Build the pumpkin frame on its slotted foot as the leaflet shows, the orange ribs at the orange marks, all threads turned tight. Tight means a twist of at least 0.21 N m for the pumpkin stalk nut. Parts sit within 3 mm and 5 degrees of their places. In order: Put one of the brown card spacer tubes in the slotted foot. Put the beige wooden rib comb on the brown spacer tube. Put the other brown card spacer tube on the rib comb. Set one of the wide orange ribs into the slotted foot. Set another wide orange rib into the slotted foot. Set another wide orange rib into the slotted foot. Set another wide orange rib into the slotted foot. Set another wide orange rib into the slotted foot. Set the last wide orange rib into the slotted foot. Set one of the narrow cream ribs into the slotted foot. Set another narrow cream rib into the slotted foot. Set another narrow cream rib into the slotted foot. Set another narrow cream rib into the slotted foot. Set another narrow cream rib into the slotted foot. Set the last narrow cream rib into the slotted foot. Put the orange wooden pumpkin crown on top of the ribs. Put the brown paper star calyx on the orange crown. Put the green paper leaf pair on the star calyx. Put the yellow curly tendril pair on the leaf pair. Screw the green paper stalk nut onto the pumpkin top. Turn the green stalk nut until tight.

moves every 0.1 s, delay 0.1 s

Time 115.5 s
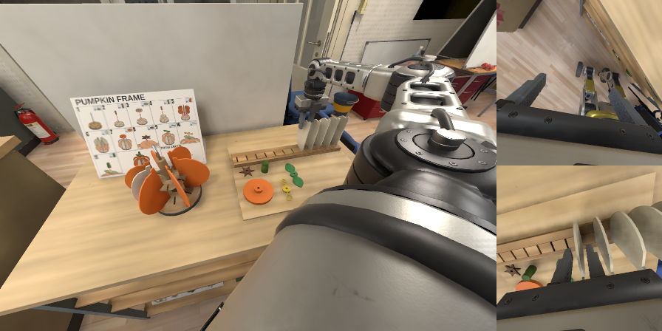C545 R558595402500600500598500522024e579531334 L413554225500600500567500574110e394520158 E452545

R500500500
hold
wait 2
R500491500
R499482499
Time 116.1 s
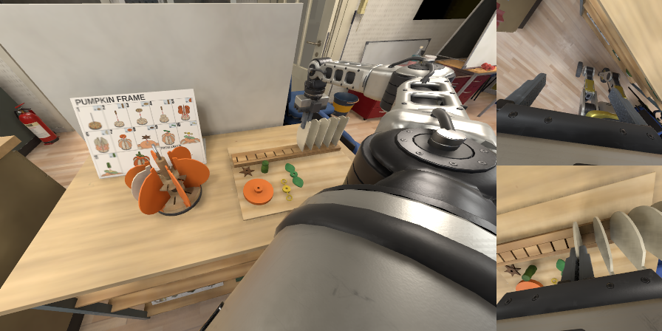C545 R558594402500600500598500522003e579531333 L413554225500600500567500574110e394520158 E452545

R491476496
R481474493
R468474487
R456476482
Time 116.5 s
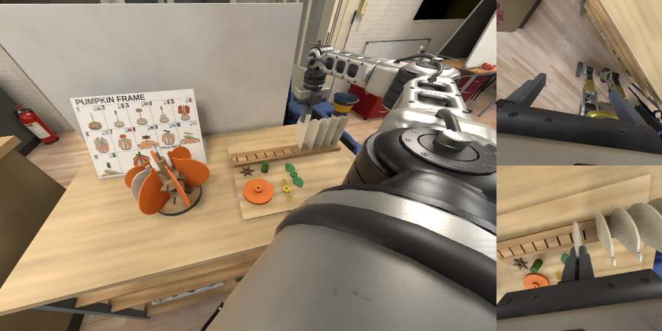C545 R554585400500600500598500522003e580530333 L413554225500600500567500574110e394520158 E452545

R448479479
R445481477500499501500
R444482477500496501500
R444483477499493500500
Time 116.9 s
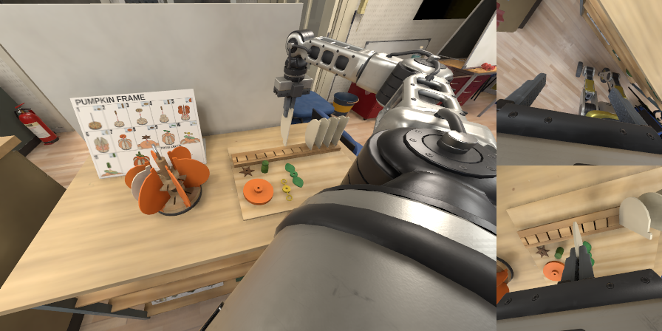C545 R532575392500600501597500523003e577529335 L413554225500600500567500574110e394520158 E452545

R443484477499489500500e473495514
R443484477500486500500e470493515
R444483477500483500500e466492515
R444484477500482500500
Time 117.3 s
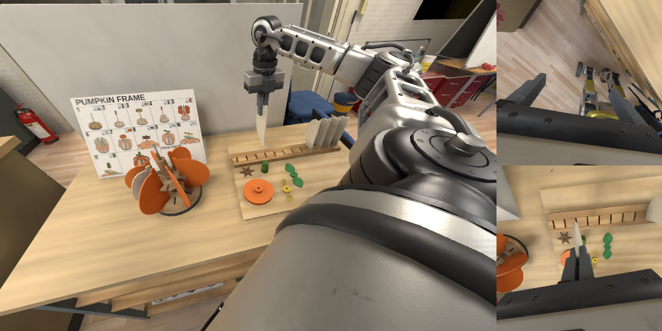C545 R508568381500600500593500537003e566528341 L413554225500600500567500574110e394520158 E452545

R443484477500481501500
R443484477499481501500
R444484477499481500500
R444484477500481500500
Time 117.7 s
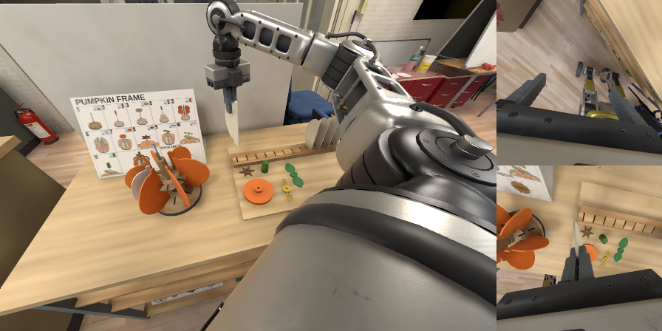C545 R483561371500600500578500562003e548524347 L413554225500600500567500574110e394520158 E452545

R443483477501481500500
R443483477500481501500e450483495
R443484477500481501500e450478490
R444485477500482500500e446482485
